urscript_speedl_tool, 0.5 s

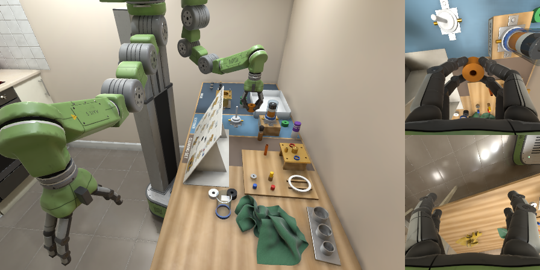R -263 430 262, 0 100 0, 41 0 91, 126, tips 18 -74 147, 18 74 147, -18 74 147, -18 -74 147. L 242 520 960, 1 100 -1, 97 -1 -24, 17, tips 19 18 146, 18 -16 146, -18 -16 146, -18 18 146. Base. Camera 683, -1 59 81, 100 2 0

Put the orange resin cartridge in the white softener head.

speedl(in_tool([0.000, 0.001, -0.001, 0.00, 0.00, 0.00]), a=5) # right
rq_move(0) # right
set_thumb([0.000, 0.000, 0.000]) # right
set_index([0.000, 0.000, 0.000]) # right
set_middle([0.000, 0.000, 0.000]) # right
set_ring([0.000, 0.000, 0.000]) # right
speedl(in_tool([0.148, -0.127, 0.018, 0.01, 0.00, -0.03]), a=5) # left
rq_move(249) # left
set_thumb([0.000, 0.000, 0.000]) # left
set_index([0.000, 0.000, 0.000]) # left
set_middle([0.000, 0.000, 0.000]) # left
set_ring([0.000, 0.000, 0.000]) # left
set_base([0.000, 0.000, 0.000])
